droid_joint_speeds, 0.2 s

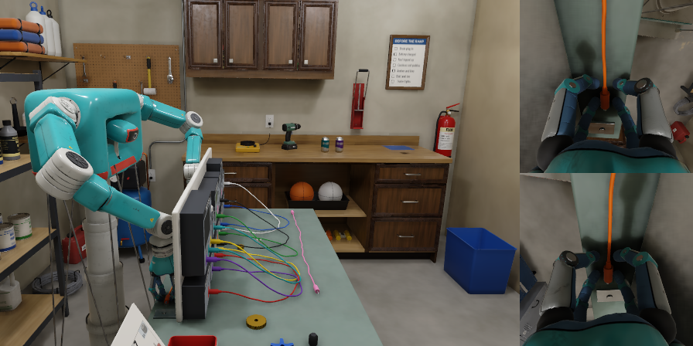R joints 43 63 -82 95 62 -53 90, 381 -380 14, 5 -3 -100, 77 -63 6, 31, tips 0 -22 123, 22 0 124, 0 23 123, -22 0 123. L joints 55 55 -103 110 49 -54 135, 317 278 13, 5 2 -100, -63 -78 -5, 30, tips 0 21 123, 22 0 123, 0 -22 123, -22 0 123. Torso joints 647. Base. Camera 707 -1361 626, -6 97 -24, 100 6 2

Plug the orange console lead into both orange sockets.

[-0.03, 0.02, 0.00, 0.11, -0.13, -0.02, 0.14, 0.74, 0.000, 0.000, 0.000, 0.000, 0.000, 0.000, 0.000, 0.000, 0.000, 0.000, 0.000, 0.000, -0.02, -0.02, 0.01, 0.04, -0.04, -0.04, 0.06, 0.76, 0.000, 0.000, 0.000, 0.000, 0.000, 0.000, 0.000, 0.000, 0.000, 0.000, 0.000, 0.000, 0.000, 0.000, 0.000, 0.00]
